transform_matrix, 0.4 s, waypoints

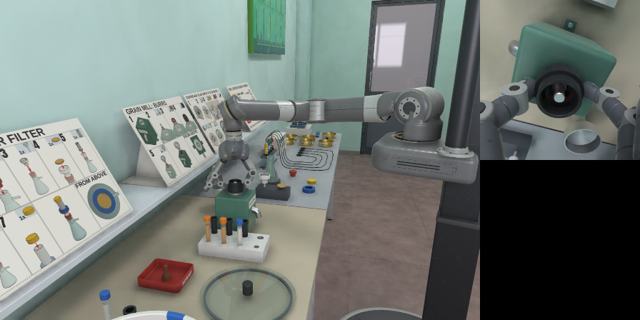R 608 268 957, 0 0 -100, 85 53 0, 51, tips 0 -39 176, 30 106 172, 0 35 178, -30 105 172. Camera -74 1260 1397, 53 -80 -28, -84 -55 -2
matrix: -0.526 0.850 -0.002 0.608 0.850 0.526 0.000 0.268 0.001 -0.002 -1.000 0.957; gripper: 0.051; thumb: 0.000 -0.039 0.176; index: 0.030 0.106 0.172; middle: 0.000 0.035 0.178; ring: -0.030 0.105 0.172

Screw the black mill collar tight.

matrix: 0.319 0.948 -0.001 0.608 0.948 -0.319 -0.001 0.268 -0.002 0.000 -1.000 0.957; gripper: 0.036; thumb: 0.000 -0.016 0.170; index: 0.030 0.108 0.170; middle: 0.000 0.003 0.168; ring: -0.030 0.099 0.175
